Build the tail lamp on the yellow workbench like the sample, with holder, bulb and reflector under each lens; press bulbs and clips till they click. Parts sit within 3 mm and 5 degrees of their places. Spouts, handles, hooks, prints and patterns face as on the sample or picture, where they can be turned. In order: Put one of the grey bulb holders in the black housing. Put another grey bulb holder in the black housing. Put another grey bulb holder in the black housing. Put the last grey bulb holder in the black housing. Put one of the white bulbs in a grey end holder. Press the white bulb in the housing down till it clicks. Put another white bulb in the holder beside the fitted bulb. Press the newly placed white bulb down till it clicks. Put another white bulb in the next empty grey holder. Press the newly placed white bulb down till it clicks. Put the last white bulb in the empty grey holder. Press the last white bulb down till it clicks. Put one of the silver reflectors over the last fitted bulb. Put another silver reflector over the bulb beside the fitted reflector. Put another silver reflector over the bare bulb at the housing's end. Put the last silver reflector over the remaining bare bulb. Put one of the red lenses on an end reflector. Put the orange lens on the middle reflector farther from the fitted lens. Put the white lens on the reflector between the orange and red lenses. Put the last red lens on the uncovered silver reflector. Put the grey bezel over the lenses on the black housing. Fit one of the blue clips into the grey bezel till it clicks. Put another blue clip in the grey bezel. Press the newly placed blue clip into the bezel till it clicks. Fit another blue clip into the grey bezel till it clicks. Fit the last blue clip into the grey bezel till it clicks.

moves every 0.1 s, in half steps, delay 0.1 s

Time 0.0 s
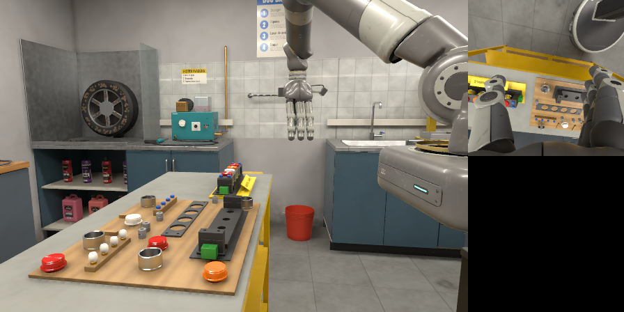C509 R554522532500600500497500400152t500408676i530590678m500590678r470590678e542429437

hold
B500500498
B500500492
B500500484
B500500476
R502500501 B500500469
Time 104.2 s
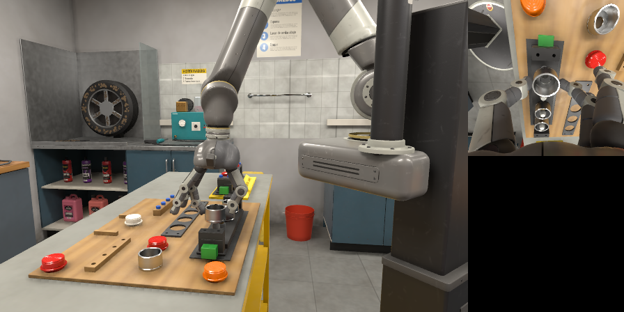C509 R488563449495600501401495516047t500463676i530597676m500534678r470596676e539408454

R503522499
R502528501
R500530500
R500528500
R500526500
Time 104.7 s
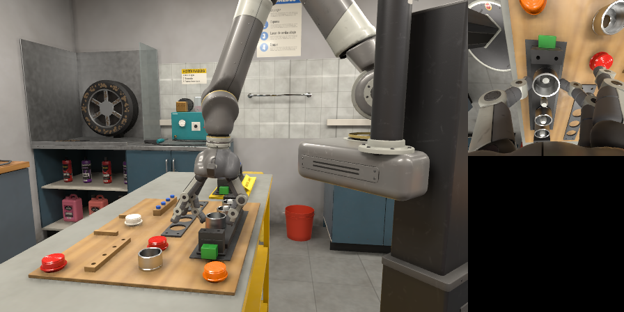C509 R488569449495600501401495516047t500463676i530597676m500534678r470596676e534411454

R500522500
R500516500
R500512500
hold
hold
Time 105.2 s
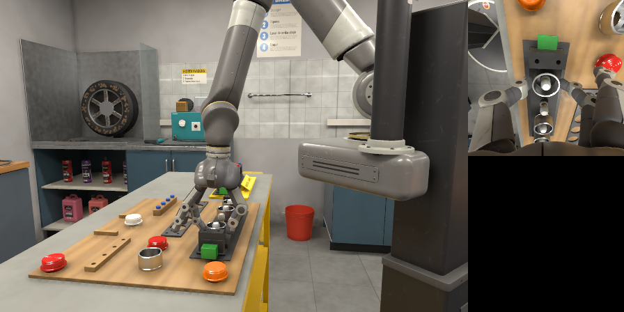C509 R488574449495600501401495516047t500463676i530597676m500534678r470596676e528414453

Rt500509498m500486497r500499500
Rt500503499m500495499r500499500
Rt500499500m500501500r500501500
Rt500498500m500502500r500501500
Rt500497500m500503500
Rt500496500m500504500
R500496500t500493500i500513492m500506500r500514492
R500484500i500520488r500521487
R502468501t500496500i500520487m500503500r500520487
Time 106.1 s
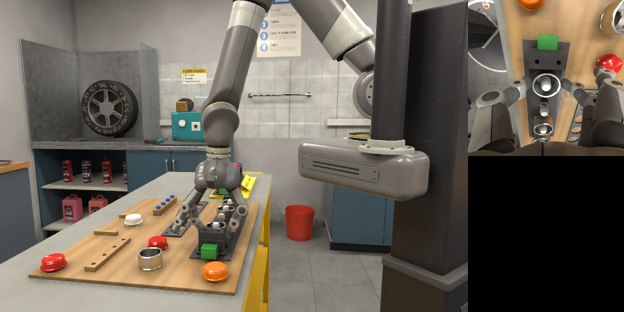C509 R488575449495600501401495516057t500459676i530599675m500540678r470598675e528414453

R502446501i500514489m500501500r500514490
R501430498r500510492
R492442494i500505496
R478464485r500504496
R446486464
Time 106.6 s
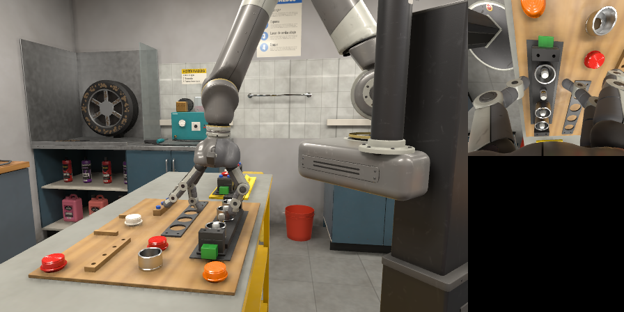C509 R488561448495600501401495516064t500455676i530617664m500542678r470622659e541407453

R419502447i500505496
R406522436i500504496
R401540434
R408550437i500504497
R420552445500500500500i500505496
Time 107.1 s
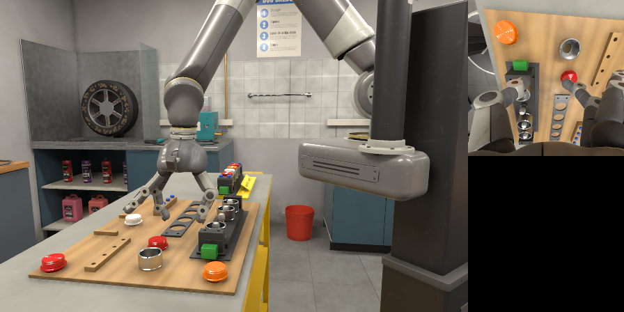C509 R469562436496600501401496516064t500455676i530622660m500542678r470624657e526415449

R442542460i500503497
R462528473
R481514489
R495504497i500503497
hold
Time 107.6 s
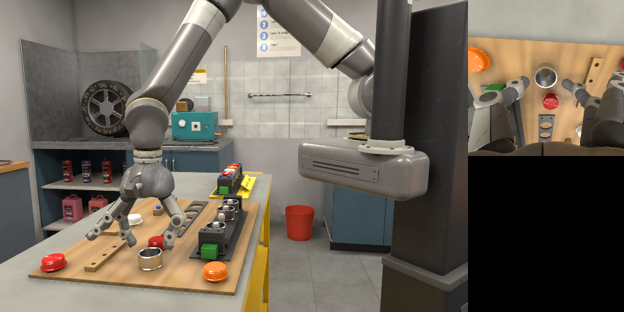C509 R452573424497600501401497516064t500455676i530622660m500542678r470624657e512427444

hold
hold
R500500500
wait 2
R502510501499502502500
R501522503
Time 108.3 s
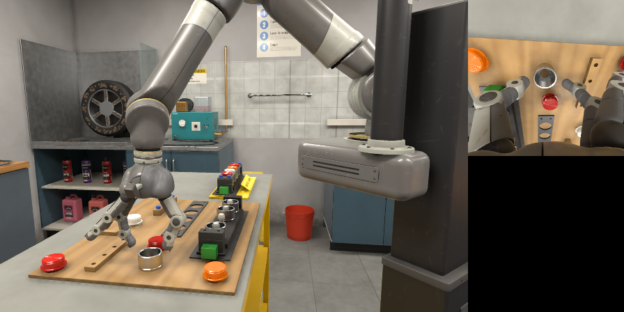C509 R452573424496600501401496516064t500455676i530622659m500542678r470624657e512426443

R499528502
R498530499t500504500i500503498m500496500
R501524498t500505500m500495500
R500514500m500495500
R502506501t500505500m500495500
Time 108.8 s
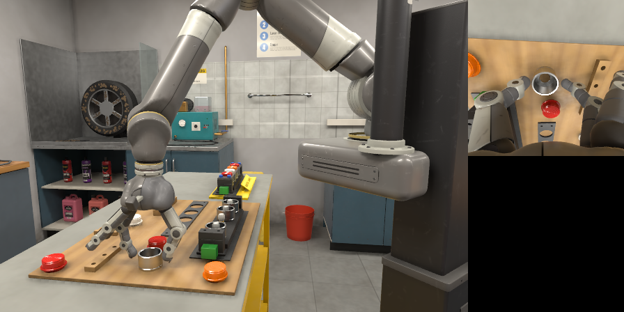C509 R451580424495600500401495517059t500458676i530623658m500540678r470624657e509430443

Rt500502500m500496499
R500500500t500506499i500496504m500491498r500497503
Rt500510498i500493506m500485496r500494505
R500496500t500513498i500493506m500483496r500493506
R502482501i500492506r500492506
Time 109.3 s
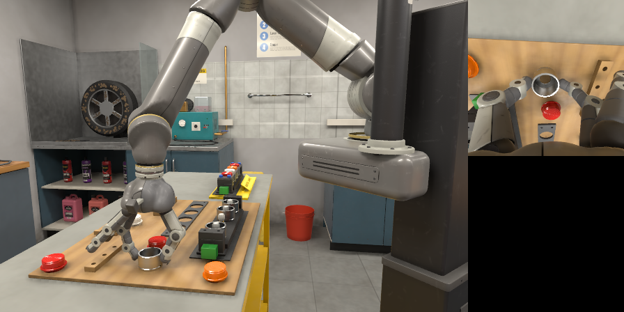C509 R451581424495600500402495517049t500462676i530622660m500534677r470622659e508431443

R506462505t500512497i500492506m500483496r500492506
R527434528i500492506r500492506
R548414553i500492505r500492505
R572422578i500492505m500482496r500492505
R587444592i500492505r500492505
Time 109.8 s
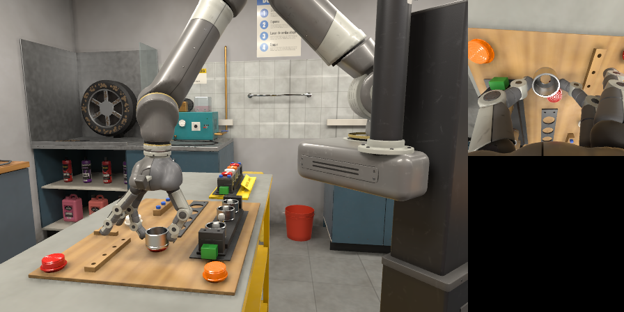C509 R457567430495600500402495517047t500463675i530610669m500534678r470610668e519420447

R591470598i500492505r500492505
R591490598i500494503r500492504
R587500592
R576504582r500495502
R559512563i500497501r500496502
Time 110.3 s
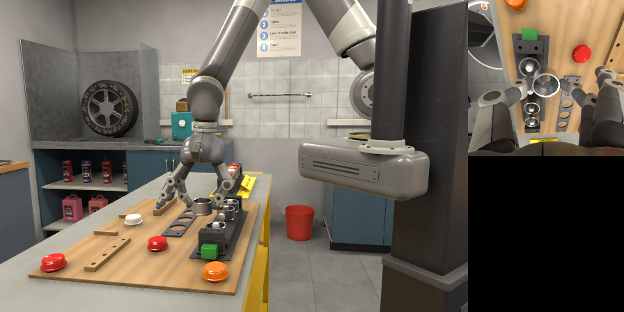C509 R481560456494600500402494517047t500463675i530599675m500534678r470598675e540408458

R539518540
R519514520i500496501
R506506507
hold
hold
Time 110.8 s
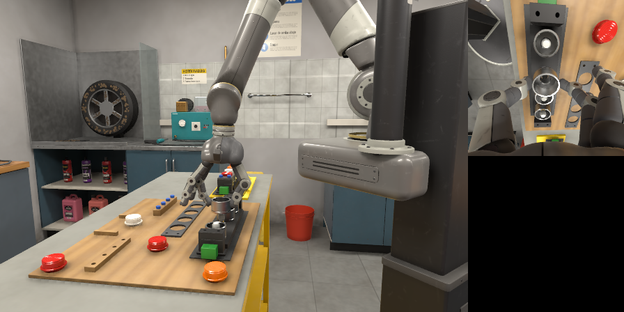C509 R491563466495600500402495517047t500463675i530594676m500534678r470594677e543408462

hold
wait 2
R500504500
R500512500
R500522500
R500528500
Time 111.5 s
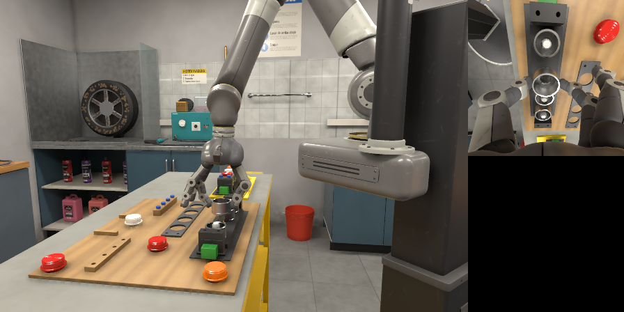C509 R491564466495600500402495517047t500463675i530594676m500534678r470594677e542408462

R502530501
R500528500
R500526500
R500522500
R502516501
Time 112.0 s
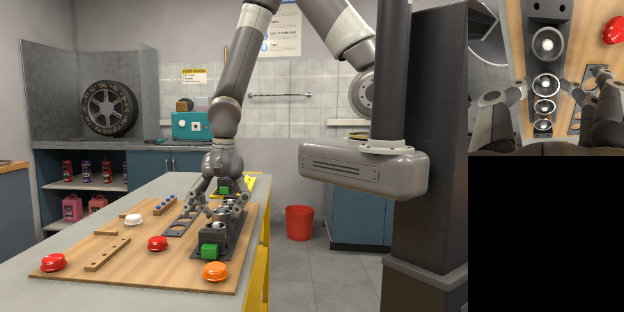C509 R491572466495600500402495517047t500463675i530594676m500534678r470594677e534413464

R500512500
R501506498
hold
R500502500
hold
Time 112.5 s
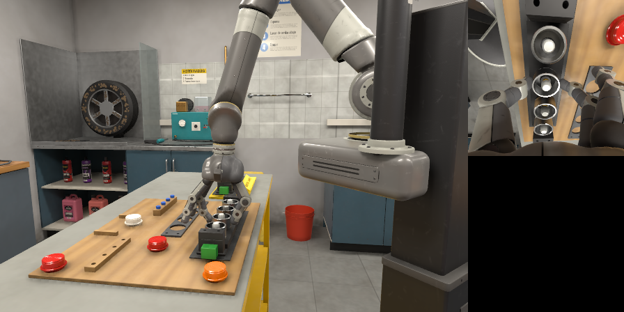C509 R491575466495600500402495517047t500463675i530594676m500534678r470594677e532414464

Rt500508499m500486497
R500500500t500503499m500495499
R500498500t500499500m500501500
Rt500498500m500502500
Rt500497500m500503500
Rt500496500m500504500
Rt500494500i500514493m500506500r500515492
R500498500i500517491r500520489
R500486500i500521488r500523485
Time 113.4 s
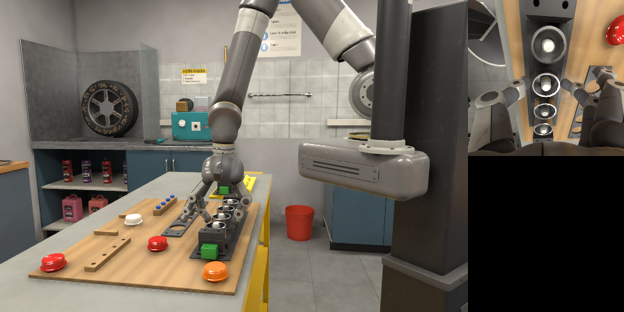C509 R491574466495600500402495517057t500459675i530597675m500539678r470597675e532414464

R502468501i500515490r500516489
R502446501i500512491r500511491
R500430500t500503500i500509493m500496500r500507494
R489442495i500505496r500502498
R475466488i500503497m500497500r500504497
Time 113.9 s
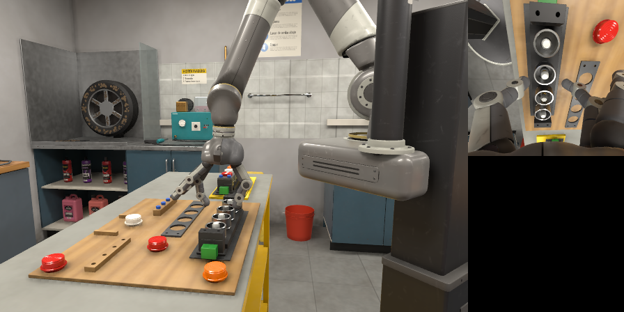C509 R491561466495600501402495517061t500456675i530623658m500541678r470621660e542408462

R442488473t500503500i500499500m500495499r500503497
R411506459t500508499i500495504m500488498r500499500
R395530451t500502500i500501499m500497500r500501499
R390548451t500499500m500504501r500502498
R399556453500498500500t500497501e408564494
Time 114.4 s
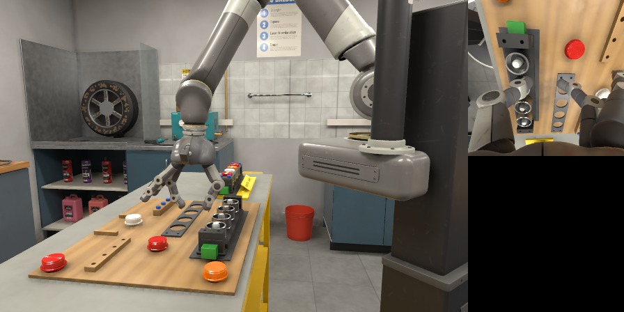C509 R470563456496600500401496517047t500462675i530622659m500533677r470623659e533412460

R411554459e420564491
R435542470e442550488
R458528481501500503500e465532490
R480514491
R495506497
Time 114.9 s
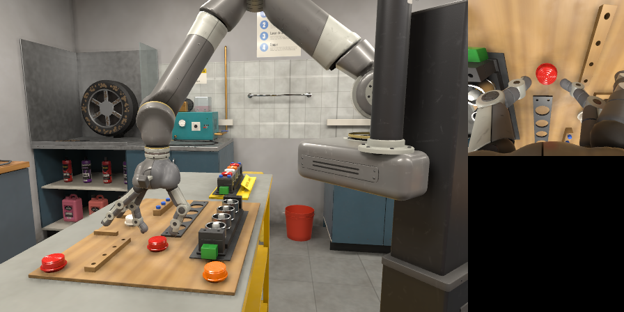C509 R451575447497600501401497516056t500459676i530624657m500539678r470624657e514427457

hold
hold
hold
hold
hold
R499508502
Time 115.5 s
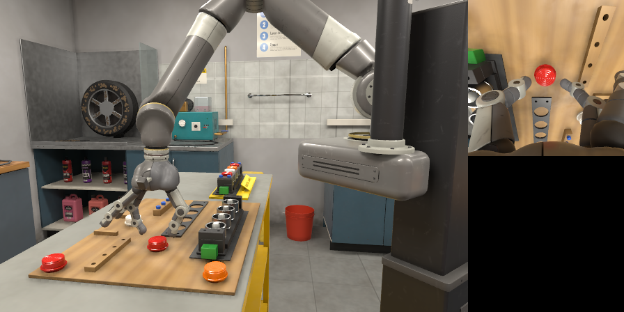C509 R450575447496600501401496516056t500459676i530624657m500539678r470624657e513428457

R499518502
R497526501
R497526501t500505500m500496500
R500520500m500495500
R500512500t500505500m500495500
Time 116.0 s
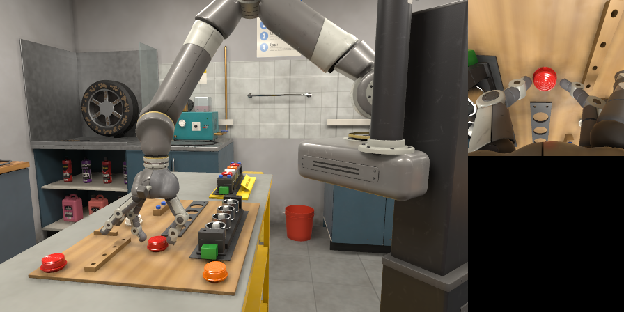C509 R450580447496600501401496516055t500460676i530624657m500538678r470624657e510431457

R500506500t500505500m500495500
Rt500504499i500499501m500495499r500499501
Rt500508498i500496504m500489497r500495504
Rt500512497i500493506m500483495r500493506
R503498499t500512497i500492506m500483496r500492506
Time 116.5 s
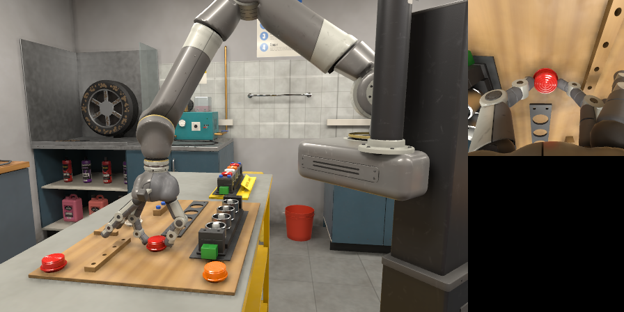C509 R450582447496600501401496516041t500466675i530622659m500530677r470622659e509432457

R503484499t500512497i500492506m500484496r500492506
R506466501i500492506r500492506
R530440503i500492505r500492505
R560420504i500492505r500492505
R593422504i500492505r500492505
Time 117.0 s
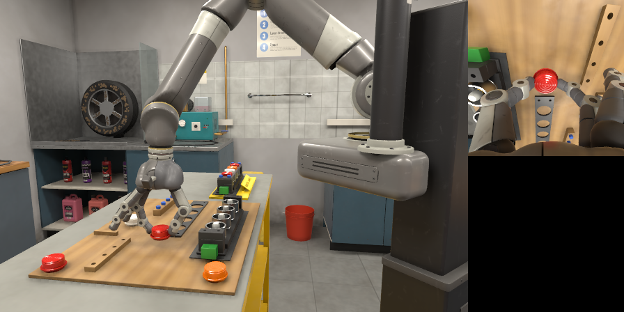C509 R455572447495600501401495516039t500467675i530609668m500530677r470610668e515426457

R614438502i500492505r500492505
R613466504i500492505r500492504
R601490505i500492504r500491504
R575508504
R550516501
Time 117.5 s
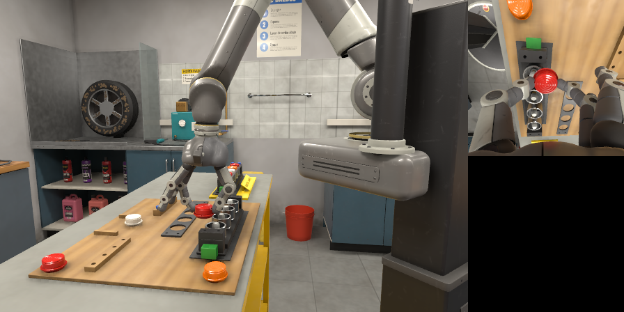C509 R483561448495600501401495516039t500467675i530598675m500530677r470597675e537409455

R526514501i500498501r500498501
R509508500
hold
R500500500
hold
hold
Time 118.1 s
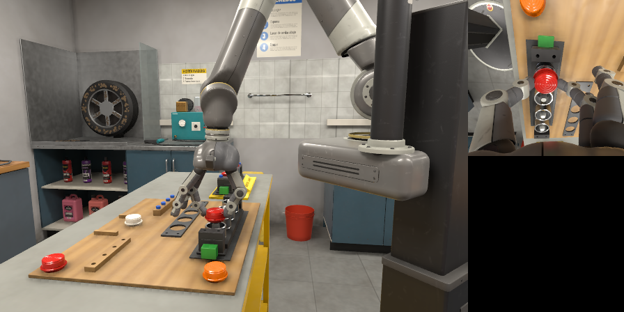C509 R488564449496600501401496516039t500467675i530595676m500530677r470594676e538408454

hold
R500504500
R502508501
R502512501
R500514500
R499514502
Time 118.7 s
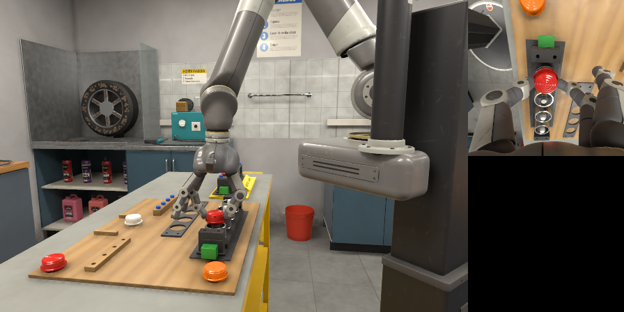C509 R488566449496600501401496516039t500467675i530595676m500530677r470594676e537409455

R499514502
R500512500
R501508498
R500504500
hold
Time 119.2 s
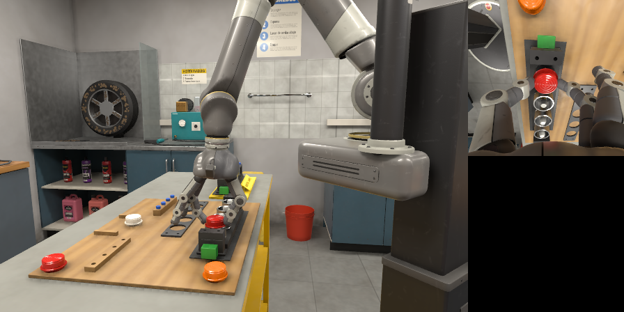C509 R488569449496600501401496516039t500467675i530595676m500530677r470594676e534411455

hold
R502500501t500506499m500492498
R502498501t500499500m500499500
Rt500498500m500501500
R500500500t500497500m500502500
Rt500497500m500503500
Rt500494500i500508496m500506500r500509496
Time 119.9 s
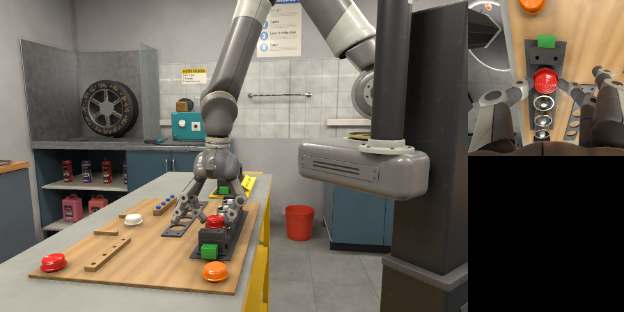C509 R488569449496600501401496516044t500465676i530595676m500532678r470594676e534411455

R500498500t500495500i500517491r500516492
R500486500i500517490m500504500r500521488
R500470500i500516489r500519488
R501458498i500513490r500514490
R503454495i500511491r500509493
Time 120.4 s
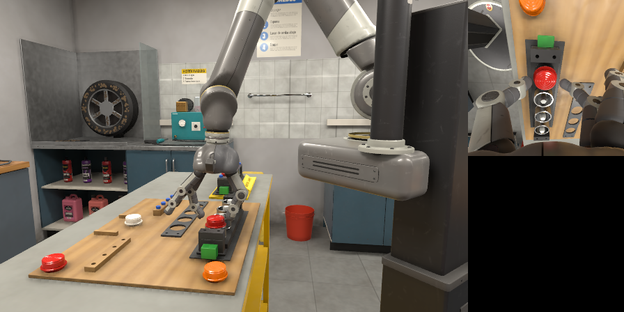C509 R488564449496600501401496516054t500460676i530615665m500538678r470618663e537409454

R502472468i500507494
R503496437i500504497r500502498
R502522410
R503540398r500502498e453520458
R504550396r500503497
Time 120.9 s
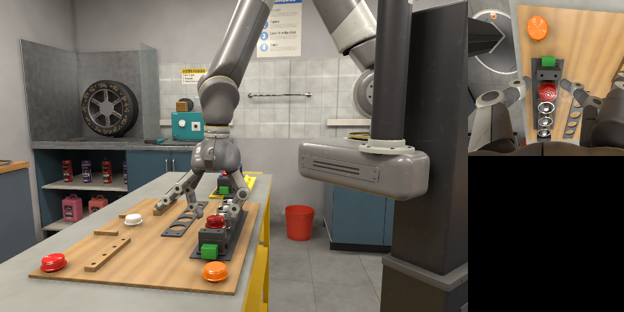C509 R488562433496600501401496516055t500460676i530625657m500538678r470622660e539407448

R504554401
R505546418
R502532444r500504496
R503518470
R501508487
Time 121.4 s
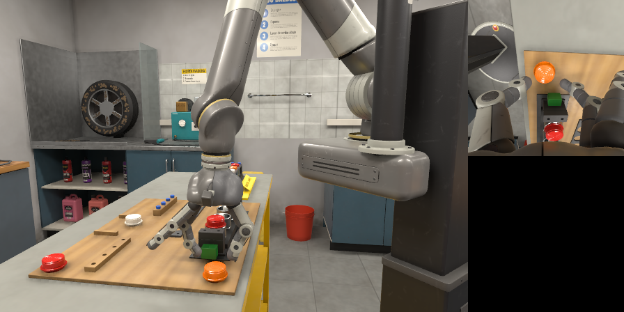C509 R489574411496600501401496516055t500460676i530624657m500538678r470622659e526414433

hold
hold
hold
hold
hold
R501510503
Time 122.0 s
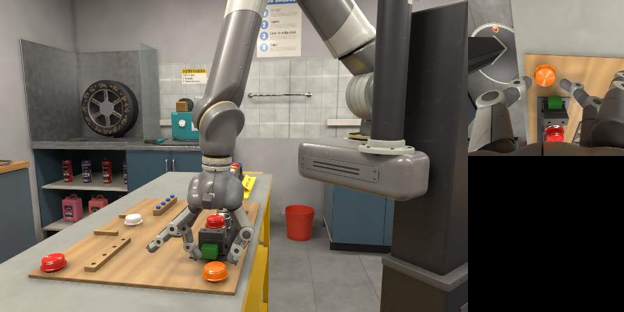C509 R489575411496600501401496516055t500460676i530624657m500538678r470622659e526415431

R500520504499500502500
R499526502
R500526500t500504500m500496500r500503498
R500520500
R500512500t500504500m500496500
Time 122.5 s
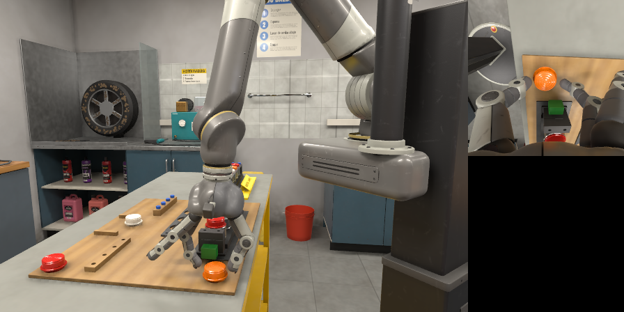C509 R489579411495600500401495516055t500460675i530624657m500538678r470622659e522418429

R502506501t500504500m500496500
Rt500501500
Rt500505499i500498502m500492498r500496503
Rt500501500i500500499m500498500r500500501
R500496500t500506499i500498501m500492498r500497503
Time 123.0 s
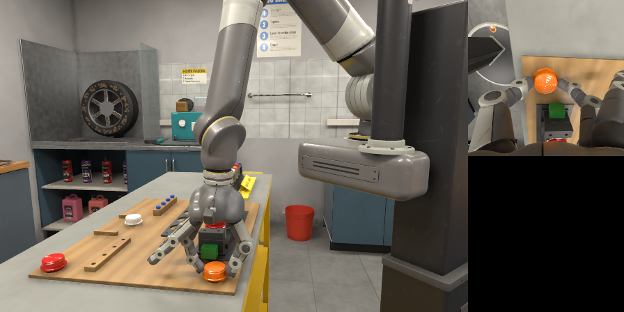C509 R489582411495600500401495516043t500465675i530624658m500531678r470624658e521419427

R499482502t500510498i500495504m500487497r500494505
R500464509t500511497i500494505m500484495r500492506
R503436537t500512497i500494505m500483495r500492506e551456548
R505416569i500495504r500492506e576444555
R508416601i500496503r500492505e585446549
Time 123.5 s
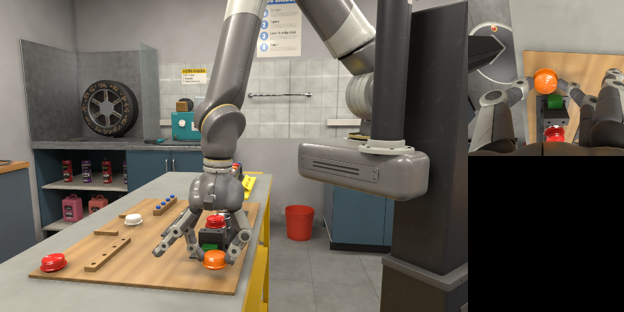C509 R489574414495600501401495516040t500467675i530614666m500530677r470615664e527414433

R509430623i500496502r500492505e579458539
R507458631i500498501r500492505e553476542
R508482634r500492505
R507496636i500495503r500492505
R508500634i500494503r500493503
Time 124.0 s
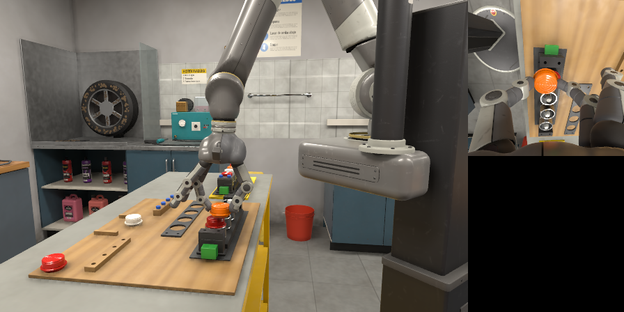C509 R491559443495600500401495516040t500467675i530608670m500530677r470605671e545404447

R508508625
R506516615i500496502r500497501
R505522588i500495502r500498501
R503524559
R502518529i500495502
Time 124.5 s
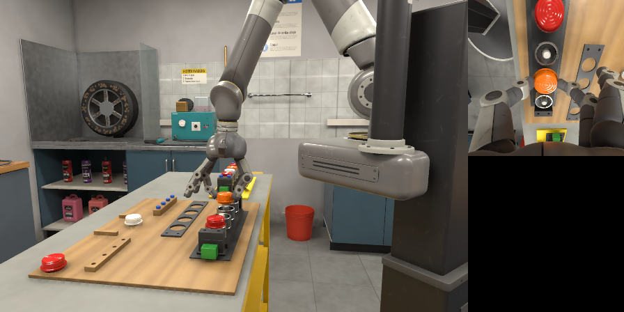C509 R493562479495600499401495516040t500467675i530601674m500530677r470596676e544407463

R499508511
hold
hold
hold
hold
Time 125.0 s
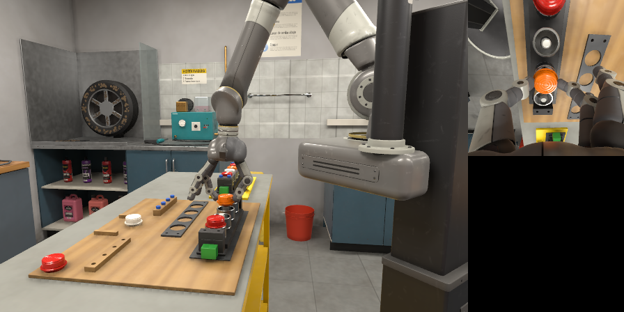C509 R493564483495600500401495516040t500467675i530596676m500530677r470595676e542409465

hold
R500504500
R500508500
R500510500
R500512500
R500514500
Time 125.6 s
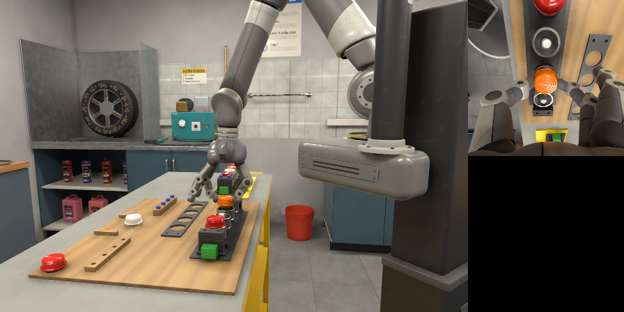C509 R493566483495600500401495516040t500467675i530596676m500530677r470595676e541410466

R500514500
R500510500
R500506500
R502504501
hold
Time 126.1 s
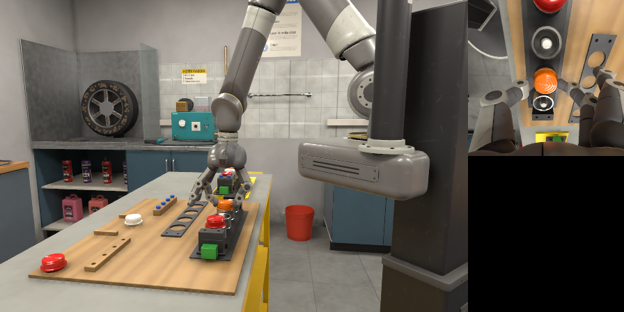C509 R493569483495600500401495516040t500467675i530596676m500530677r470595676e538411467

hold
R500500500t500508498i500499501m500487497
Rt500503499i500499500m500496499
Rt500499500i500500499m500501500
Rt500498500i500501500m500502500
Rt500497500i500501500m500503500
Rt500495500m500503500
R501496498t500494500i500513493m500505500r500514492
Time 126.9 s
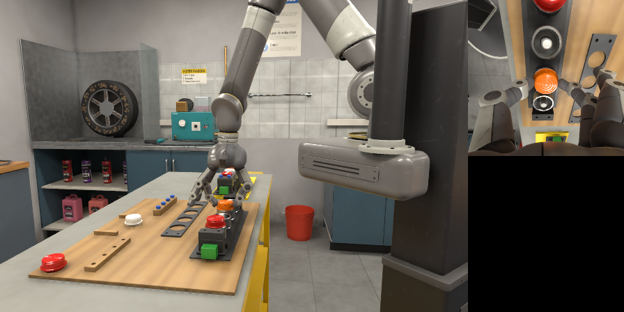C509 R493569483495600500401495516044t500465675i530596675m500532678r470595676e538411467

R501482498i500517490r500517491
R500466500i500520488r500517490
R497456501t500499501i500516489r500515490
R488456503i500511491r500513490
R453472507i500506494m500501501r500510492
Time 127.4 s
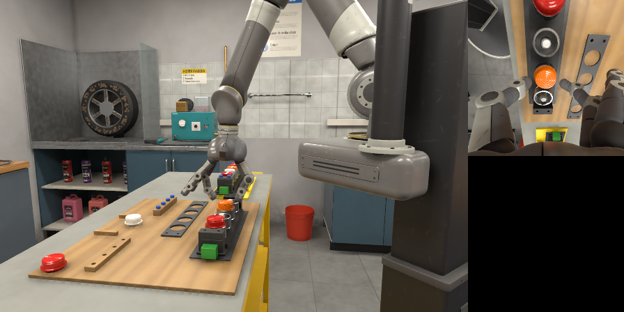C509 R493562483495600500401495516055t500459675i530618663m500538678r470614665e543408465

R416490509i500504496r500506495
R388500512i500503497
R376500515i500503497
R372500513
R370506514i500503497
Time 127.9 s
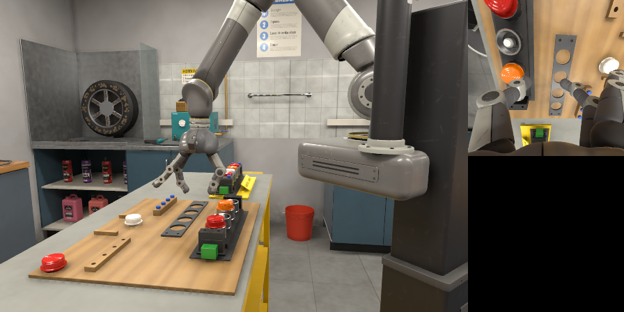C509 R470558486496600500401496516056t500459676i530619662m500539678r470625657e533414466

R370526514502500501500i500503497
R372544515
R380556512
R395560513i500506495
R421550509501500503500
